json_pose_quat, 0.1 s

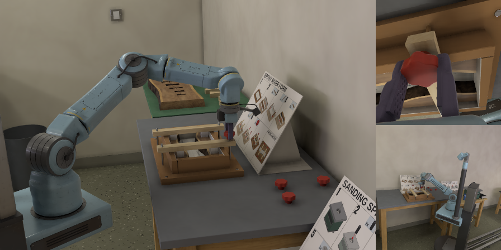R 644 -179 115, 0 0 -100, -56 -83 0, 32. Base. Camera -559 -1313 693, 63 71 -31, 74 -67 -5
{"arm": {"position": [0.644, -0.179, 0.115], "rotation": [0.002, -0.957, 0.290, 0.002], "gripper": 0.032}, "base": [0.000, 0.000, 0.000]}

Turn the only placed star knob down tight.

{"arm": {"position": [0.639, -0.173, 0.114], "rotation": [0.002, -0.868, 0.496, 0.001], "gripper": 0.000}}
